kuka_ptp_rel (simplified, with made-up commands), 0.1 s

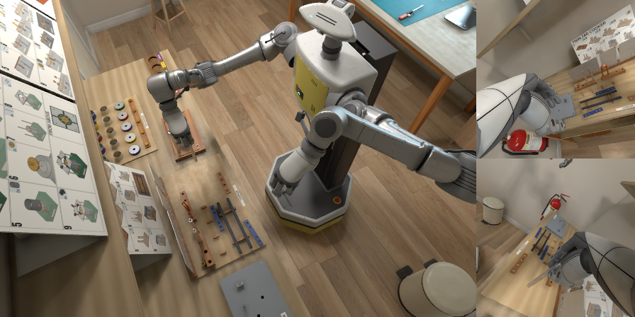R joints 65 27 -23 98 85 -98 -18, 634 -23 1118, 1 2 -100, 2 100 2, 2, tips 17 41 134, 26 61 135, 6 58 134, -11 46 60. L joints 48 114 -9 144 100 -82 75, 426 362 1254, 0 -1 -100, -96 -26 0, 35, tips 14 -25 134, 26 -77 136, 7 -77 135, -11 -43 71. Torso joints 726. Base. Camera 657 691 2061, -15 -50 -85, -91 41 -8

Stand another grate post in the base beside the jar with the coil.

R: PTP_REL {A1 -0.04, A2 1.53, A3 -0.99, A4 -0.53, A5 3.12, A6 0.17, A7 -3.96}
R: GRIP(0.0)
L: PTP_REL {A1 0.00, A2 0.42, A3 -0.46, A4 0.20, A5 -0.14, A6 0.61, A7 0.04}
L: GRIP(35.1)
SET_torso({t1 1.5})
